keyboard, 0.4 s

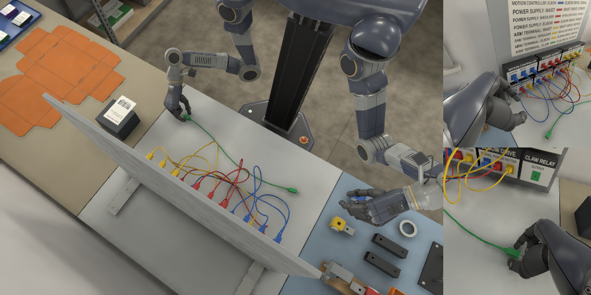R -174 1040 572, 38 89 -24, -54 0 -84, 11, tips 15 29 124, 15 65 125, 7 44 67, -10 41 60, -21 40 54. L 321 785 169, -50 79 35, 73 16 67, 11, tips 15 -28 124, 15 -65 125, 7 -43 74, -10 -40 66, -21 -39 59. Base. Camera 1056, -2 92 38, 100 3 0

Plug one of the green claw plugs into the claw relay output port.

R> a3 r19 w2 middle -1 1 4 ring 0 0 3 little 1 -2 2
